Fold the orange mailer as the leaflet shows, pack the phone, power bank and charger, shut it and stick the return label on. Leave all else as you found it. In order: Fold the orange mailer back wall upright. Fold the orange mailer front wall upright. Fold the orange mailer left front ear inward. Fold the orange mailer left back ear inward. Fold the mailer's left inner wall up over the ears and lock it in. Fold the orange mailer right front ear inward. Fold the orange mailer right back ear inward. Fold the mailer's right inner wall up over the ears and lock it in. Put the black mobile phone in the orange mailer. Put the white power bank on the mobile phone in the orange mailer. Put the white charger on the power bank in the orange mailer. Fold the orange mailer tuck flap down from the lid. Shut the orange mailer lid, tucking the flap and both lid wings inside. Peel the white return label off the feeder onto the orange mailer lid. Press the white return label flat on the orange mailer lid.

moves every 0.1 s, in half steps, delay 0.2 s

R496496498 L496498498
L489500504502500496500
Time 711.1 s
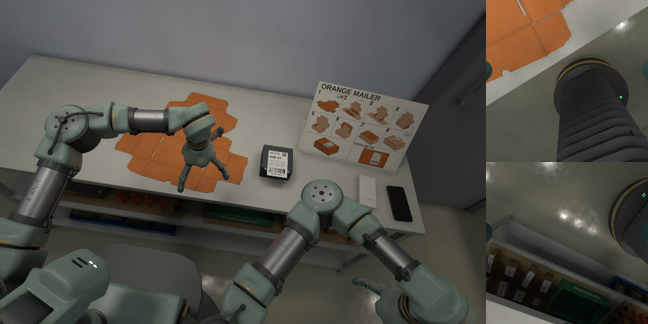C557 R598685263500600500401500517142t500418647i571541647m429541647e560645317 L484686361500600500599500484142t500582647i571459647m429459647e414631351

L478502514503498493500
L455510536506498483500
L426518561508496473500
L400526584510496463500
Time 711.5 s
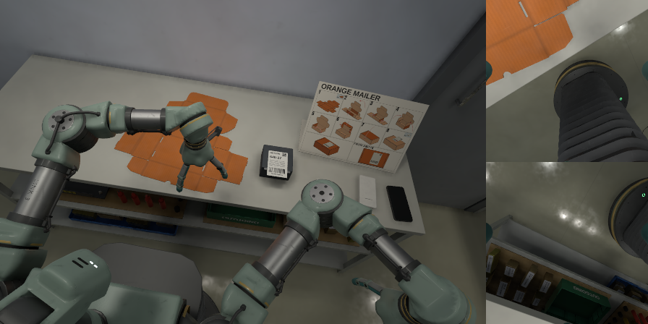C557 R598685263500600500401500516142t500418647i571541647m429541647e560645317 L482687362502600501599498484142t500582647i571459647m429459647e412632352

R496496498 L382528598513494458500
L375532605515494454500
L374534607515494454500
L374534607513494453500
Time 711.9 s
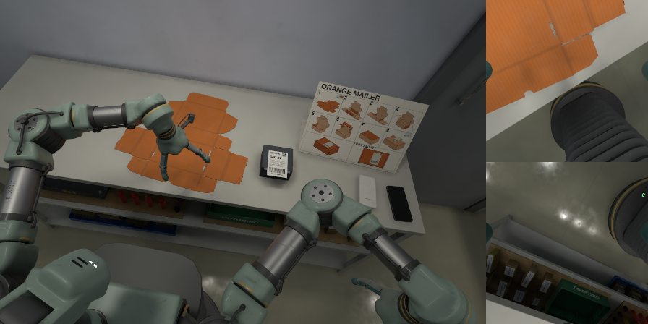C557 R598685263500600500401500516142t500418647i571541647m429541647e560645317 L466691377524597508596477486142t500582647i571459647m429459647e388641355

L375534608513494453500
L374534607514494451500
L374536607514494451500
L373536609514494451500
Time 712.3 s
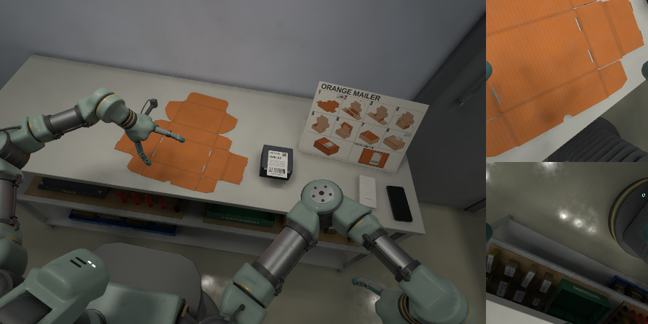C557 R598685262500600500401500517142t500418647i571541647m429541647e560645317 L445697397550585516587452486142t500582647i571459647m429459647e360657350

L375536610511494452500
L382534602512494455500
L394530592510496459500
L413526574510496465500
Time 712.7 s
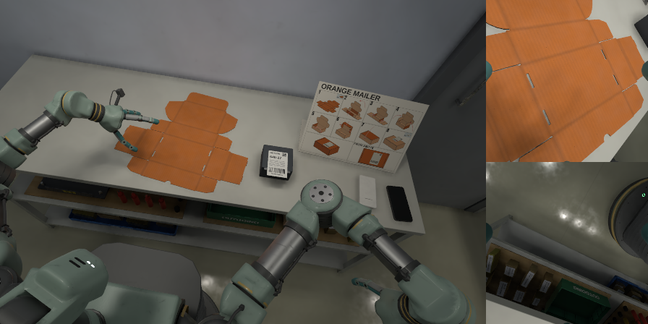C557 R598685262500600500401500517142t500418647i571541647m429541647e560645317 L424703416571566524570430485142t500582647i571459647m429459647e347671342

L437518555508498473500
L460510534506498483500
hold
hold
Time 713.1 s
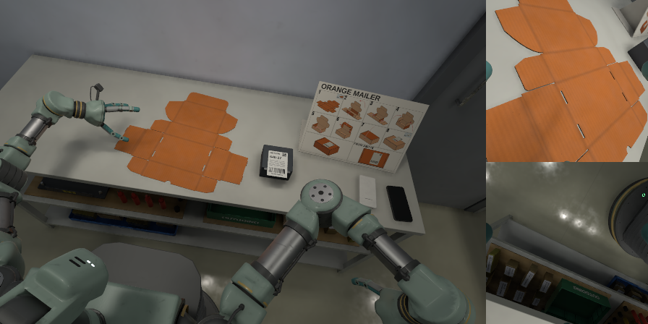C557 R598685263500600500401500516142t500418647i571541647m429541647e560645317 L409708429583548528554418482142t500582647i571459647m429459647e350679342

L499496497
hold
hold
R499494497492506498500
R499488497481512498500
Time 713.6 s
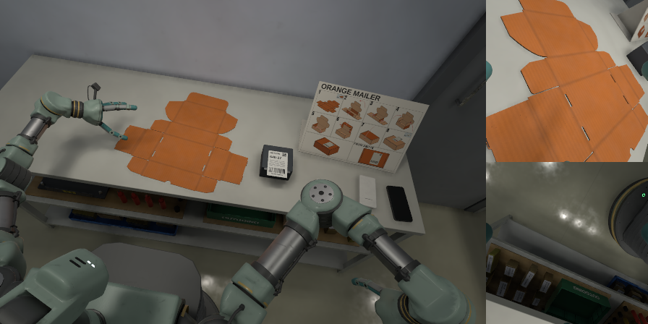C557 R598685262500600500401500517142t500418647i571541647m429541647e560645317 L408708431584547529552417482142t500582647i571459647m429459647e352679343

R496482498469520497500
R495478502460526497500
R491474505451532493500
R490470508444534487500
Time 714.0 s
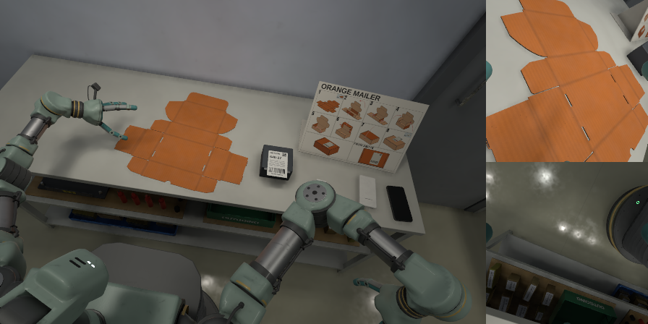C557 R598683262501599488403504524142t500418647i571541647m429541647e559650319 L408708431584547529553417482142t500582647i571459647m429459647e352679343

R485468513440536483500
R484466517439536480500
R477464520438534476500
R474462523439532474500e467596496
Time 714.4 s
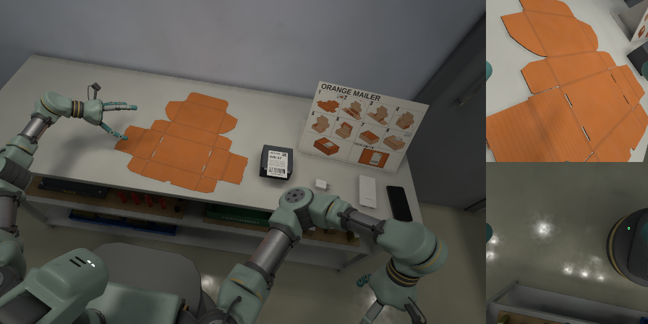C557 R596678263502589455411522540142t500418647i571541647m429541647e553666322 L408708431584547529553417482142t500582647i571459647m429459647e352679343

R469456525440530472500e469590490
R465452528441528471500
R462444531440528468500
R455438535441528466500
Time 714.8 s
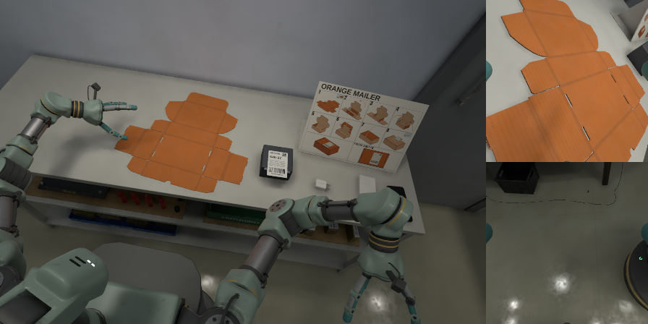C557 R591670267503566425425551542142t500418647i571541647m429541647e547683322 L408708431584547529553417482142t500582647i571459647m429459647e352679343

R448428537440528463500
R441422543442528464500
R434418549442528464500
R427414552444530463500
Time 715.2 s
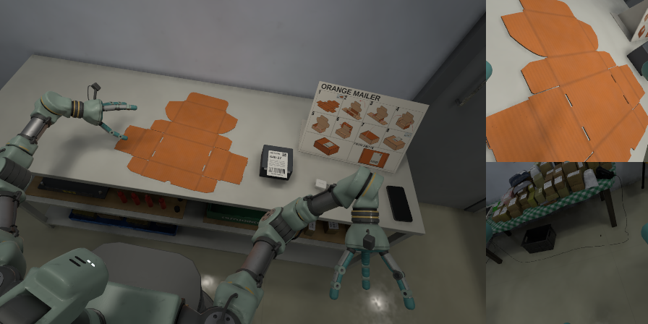C557 R583658273499534406445579529142t500418647i571541647m429541647e544693320 L408708431584547529553417482142t500582647i571459647m429459647e352679343

R418414559445532461500e496506498
R411414565448536461500e502498501
R405418573450538461500
R400424577451540462500
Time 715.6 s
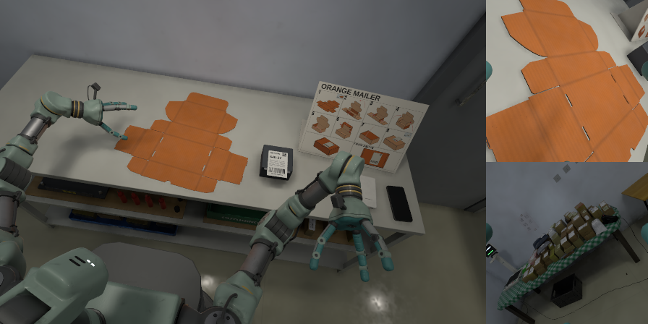C557 R569642283486502401469595507142t500418647i571541647m429541647e542697319 L408708431584547529553417482142t500582647i571459647m429459647e352679343

R396434587454542461500
R394444592456544458500
R393458598458544457500e512480503
R393470603461546456500
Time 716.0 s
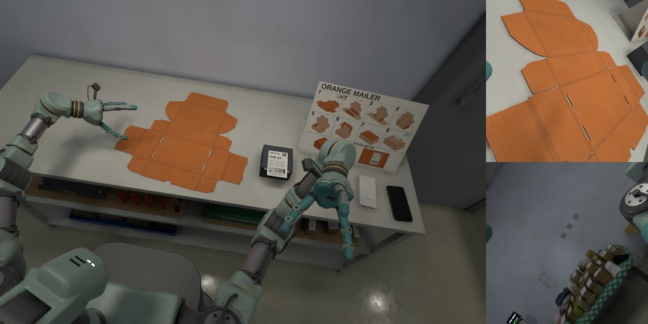C557 R551629298461481410492598483142t500418647i571541647m429541647e542695319 L408708431584547529553417482142t500582647i571459647m429459647e352679343

R397486609464546455500
R402498613466548454500
R410514615468548450500
R416526615471548449500
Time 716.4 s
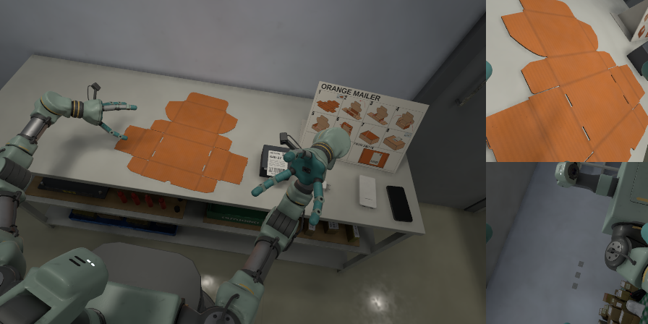C557 R531625318433476430510591459142t500418647i571541647m429541647e545692320 L408708431584547529553417482142t500582647i571459647m429459647e352679343

R427540616473546448500
R434552615473546448500
R445566615474546446500
R454576613475546444500
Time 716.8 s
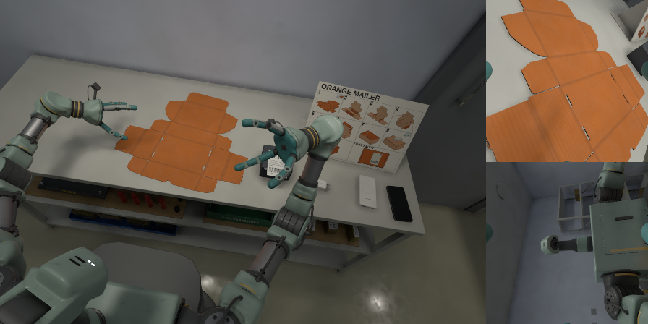C557 R516631340412489455522576439142t500418647i571541647m429541647e551686318 L408708431584547529553417482142t500582647i571459647m429459647e352679343

R465584609476542443500
R471590606474540442500
R476596599474538442500e494458517
R480602592472536441500e483464523
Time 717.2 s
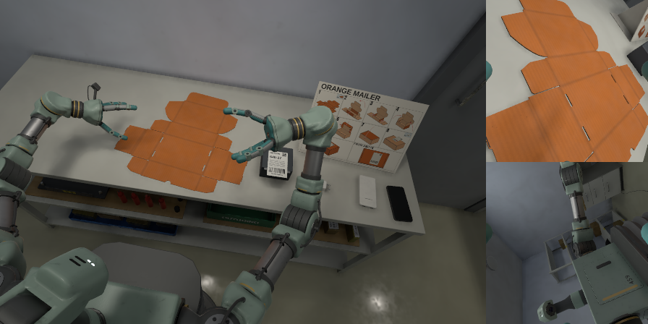C557 R508646361404516478527556421142t500418647i571541647m429541647e556679317 L408708431584547529553417482142t500582647i571459647m429459647e352679343

R479606585470534440500
R477606578469532439500
R474606570469530439500
R472604562469528437500
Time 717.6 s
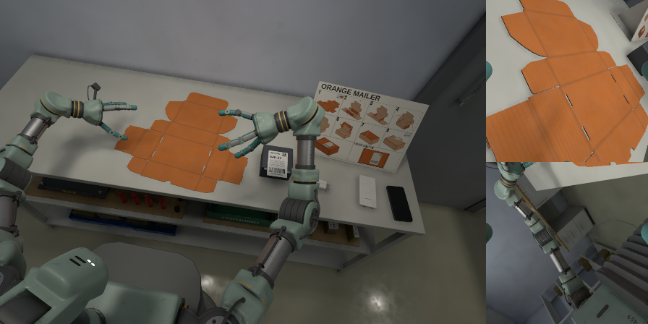C557 R504665378412547492524530408142t500418647i571541647m429541647e554673320 L408708431584547529553417482142t500582647i571459647m429459647e352679343

R466600555471528438500
R462594549472530436500
R458586542476532438500
R458578538478532437500
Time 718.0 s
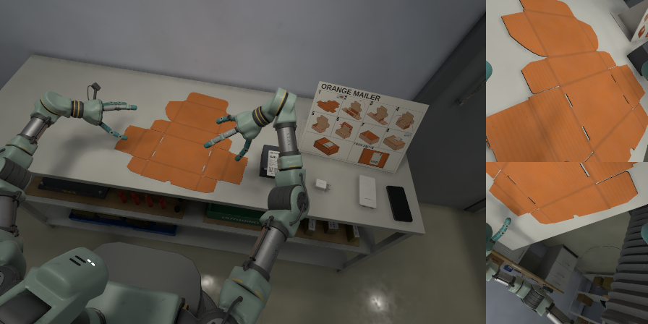C557 R499685390434575494514505401142t500418647i571541647m429541647e546667326 L408708431584547529553417482142t500582647i571459647m429459647e352679343

R459566536485534436500e405462540
R462554535490534436500e398452535
R470536532499534440500e403458530
R476522529505530447500e409462522 Le511500505
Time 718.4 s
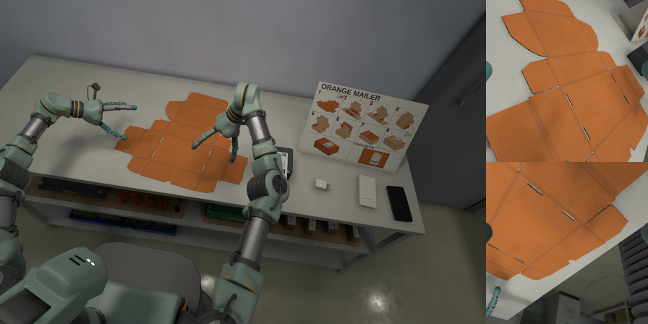C557 R493699397465594493493490401142t500418647i571541647m429541647e532662333 L407708431584547529553417482142t500582647i571459647m429459647e352679343

R485508524508524459500e422470517
R492500518508518468500
R498498508506512483500
hold
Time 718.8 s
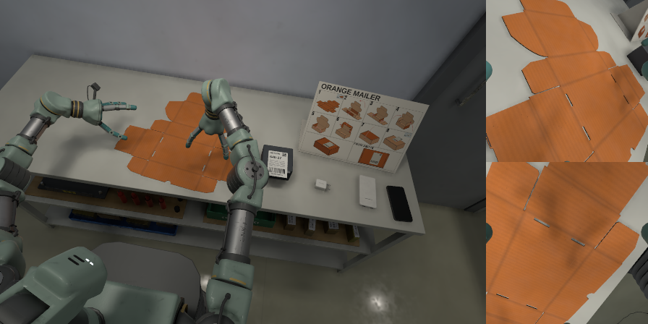C557 R489704403494600498473496404142t500418647i571541647m429541647e518655337 L407708431584547529552417482142t500582647i571459647m429459647e352679343

hold
hold
hold
hold
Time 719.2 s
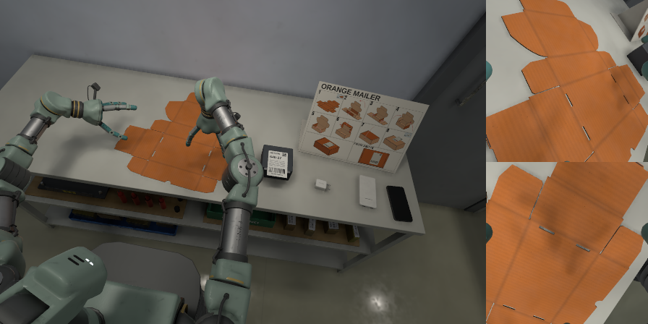C557 R489704404500600500469500405142t500418647i571541647m429541647e514653338 L407708431584547529553417482142t500582647i571459647m429459647e352679343

hold
R501496494
R502496490
hold
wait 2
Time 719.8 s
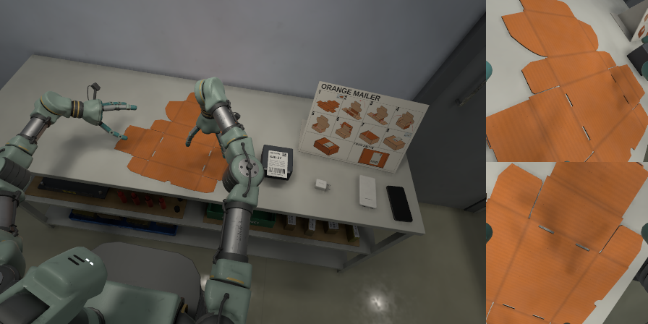C557 R489704404500600500470500405142t500418647i571541647m429541647e515653338 L407708431584547529552417482142t500582647i571459647m429459647e352679343

hold
Lt500494503i497502502m503502502
Lt500466510i483508507m513508506
Lt500434508i463518510m533519510
Lt500412491i453523508m543526508
Lt500419474i458521502m540524503
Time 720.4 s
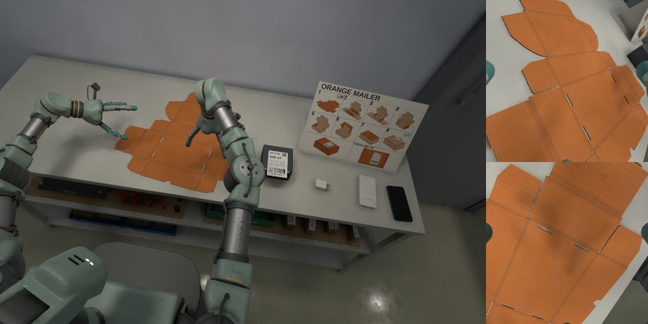C557 R489704404500600500470500405142t500418647i571541647m429541647e515654338 L407708431584547529552417482135t500571651i567461649m433461649e352679343

Li474513499m525515500
hold
Li494503499m506504499
Lt500497498m506503499
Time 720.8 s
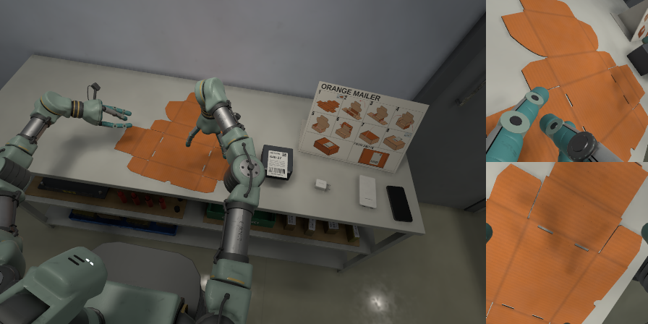C557 R489704404500600500470500405142t500418647i571541647m429541647e515654338 L407708431584547529552417482035t500474636i519485656m477487657e352679343

B500504501
B499515503
B498530505
B496543507
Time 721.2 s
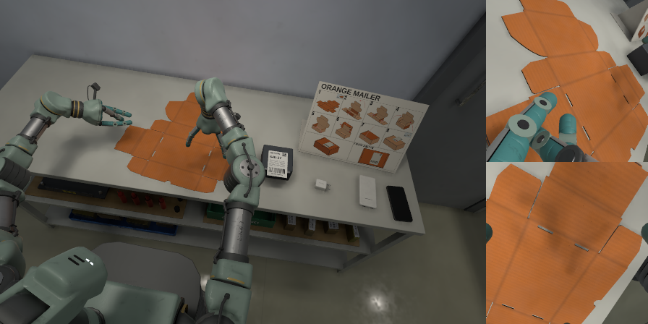C557 R489704404500600500470500405142t500418647i571541647m429541647e515654338 L407708431584547529553417482031t500467630i513487655m484491656e352679343

B496550508
B496548508
B497538506
B498522504
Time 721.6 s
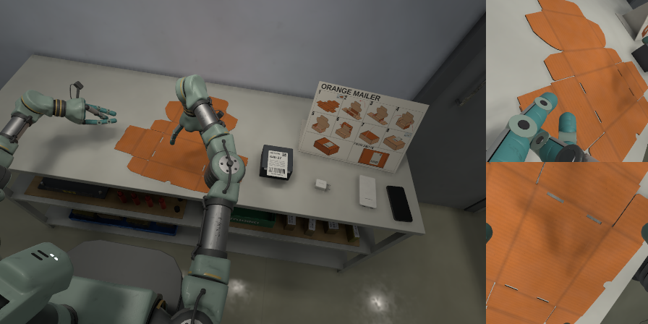C557 R471704406500600500471500404142t500418647i571541647m429541647e498654340 L389708432583547530553417483030t500466630i513488655m485492655e335679343

hold
hold
hold
hold
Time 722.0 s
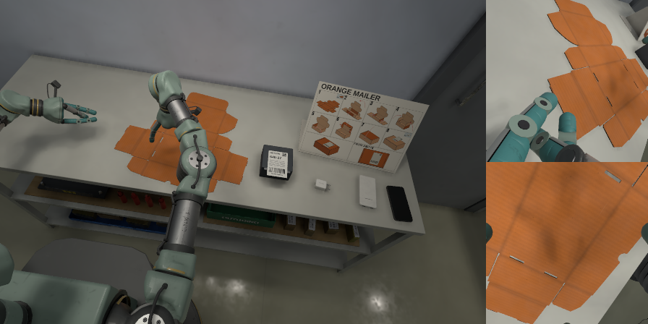C557 R457703407500600500473500404142t500418647i571541647m429541647e487654342 L374708432583546531553417484030t500466630i513488655m485492655e323679342

hold
hold
hold
hold
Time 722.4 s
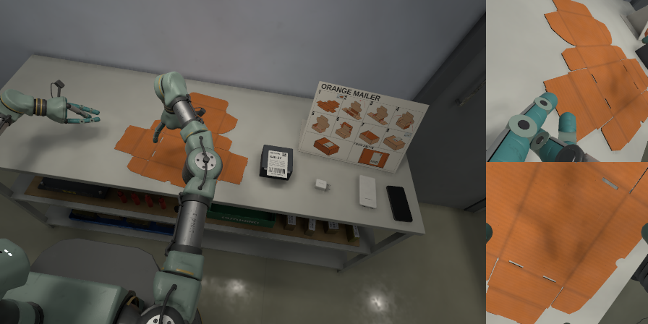C557 R459704407500600500473500404142t500418647i571541647m429541647e487654342 L376708432583547531553417483030t500466630i513488655m485492655e324679342

hold
hold
hold
hold
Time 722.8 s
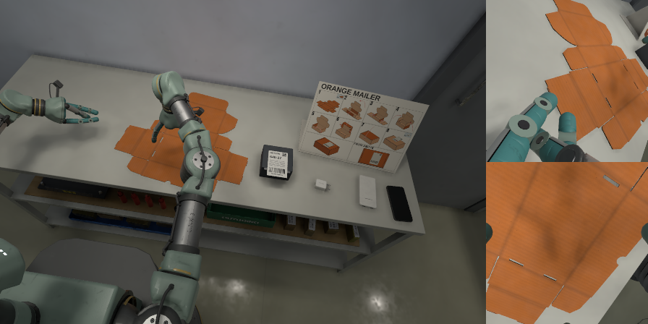C557 R459704407500600500473500404142t500418647i571541647m429541647e487654342 L376708432583547531553417484030t500466630i513488655m485492655e323679342

R503516495
R504540495
R505582498
R504610500
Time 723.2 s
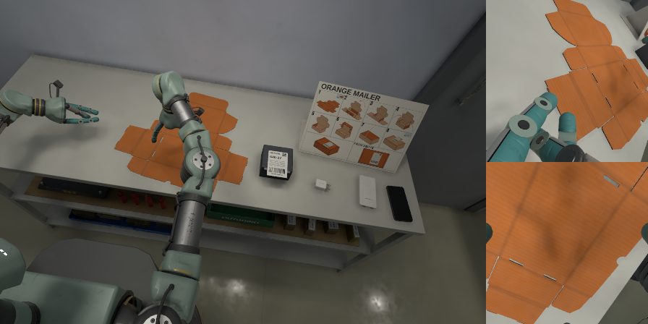C557 R459704407500600500473500404142t500418647i571541647m429541647e487654342 L376708432583547531553417483030t500466630i513488655m485492655e323679342

R504620500500498500500
R503606497
R503580497
R503560495
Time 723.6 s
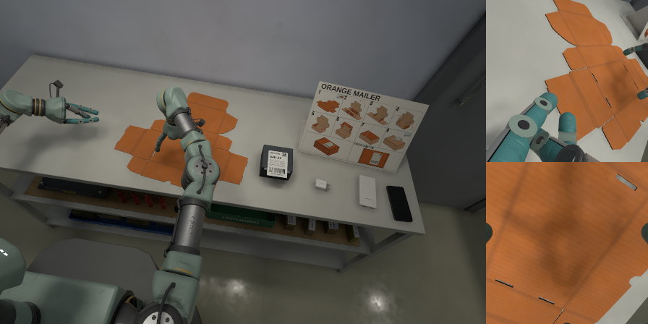C557 R459721407500600500473500404142t500418647i571541647m429541647e486664342 L376708432583547531553417484030t500466630i513488655m485492655e323679342

R503544495
R501534494
R491522481500498500500
R482522463500494500500 L504500495
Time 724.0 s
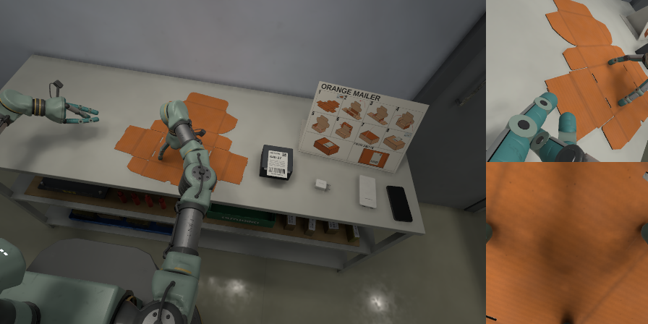C557 R460734408500600500474500404142t500418647i571541647m429541647e484671341 L376708432583547531553417484030t500466630i513488655m485492655e323679342

R461522436500490500500 L513514491500498500500
R446520411500486500500 L522528481500494500500
R433520392500484500500t500502501i496501501e552526487 L528536473500492500500
R428520383500482500500t500503501e543518487 L529536471500492500500
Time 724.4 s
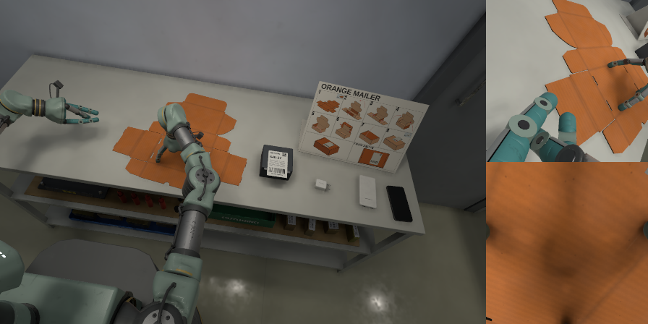C557 R457734404500600500476500403142t500416646i574540646m428540646e488673340 L376709431583547531553417484030t500466630i513488655m485492655e323679342

R428520383500482500500i495502502m502502501e527520490 L521524479
R432520389498482499500e511528490
R446520407498486499500t500503501i494502502m503501501
R460520429500488500500t500504502i493501503
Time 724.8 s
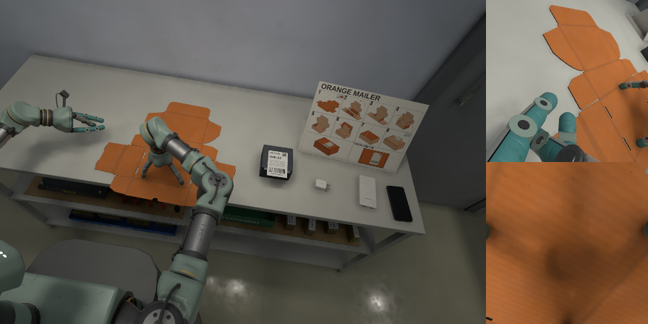C557 R445734387500600501486501401142t500417646i574540645m428541646e497675338 L381715427581547535554417486030t500466630i513488655m485492655e319685337

R479520455i492501503
Ri491501503m504500501
Ri490501503
R499520488t500505502i489501503m505500502
